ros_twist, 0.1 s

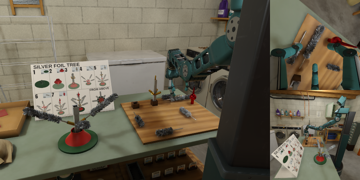R 666 85 83, -5 -32 -95, -91 -38 18, 82, tips 0 -49 152, 42 24 153, -43 25 153. Base. Camera -461 260 526, 93 8 -37, 8 -100 1

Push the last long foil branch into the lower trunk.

twist: {linear: {x: 0.000, y: 0.000, z: 0.000}, angular: {x: 0.00, y: 0.00, z: 0.00}}
gripper: {position: 0.081}
thumb: {thumb_x: 0.000, thumb_y: 0.000, thumb_z: 0.000}
index: {index_x: 0.000, index_y: 0.000, index_z: 0.000}
middle: {middle_x: 0.000, middle_y: 0.000, middle_z: 0.000}
cmd_vel: {linear: {x: 0.000, y: 0.000}, angular: {z: 0.00}}
